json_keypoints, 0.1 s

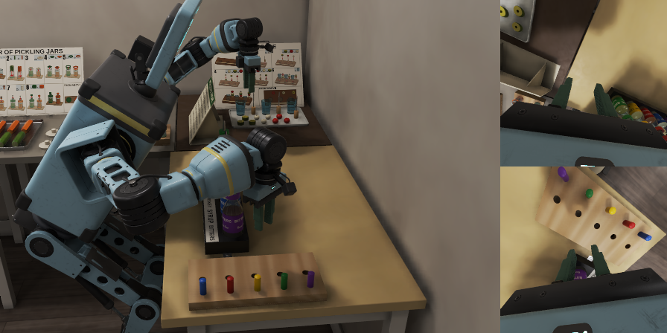R 495 -383 159, -1 1 -100, -62 -79 0, 29. L 449 340 260, 0 -1 -100, 34 -94 1, 42. Base. Camera 466 -1449 861, -1 89 -46, 100 1 1
{"right": {"points": [495.9, -384.0, 278.5, 509.9, -363.9, 158.5, 479.7, -402.5, 158.6]}, "left": {"points": [449.0, 340.5, 380.1, 459.9, 310.6, 260.4, 438.8, 368.6, 259.9]}, "base": [0.0, 0.0, 0.000]}

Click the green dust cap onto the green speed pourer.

{"right": {"points": [520.0, -421.3, 248.5, 534.8, -401.5, 128.6, 504.6, -440.1, 128.5]}, "left": {"points": [449.3, 340.2, 380.1, 460.1, 310.3, 260.4, 439.0, 368.3, 259.9]}, "base": [0.0, -0.1, 0.000]}
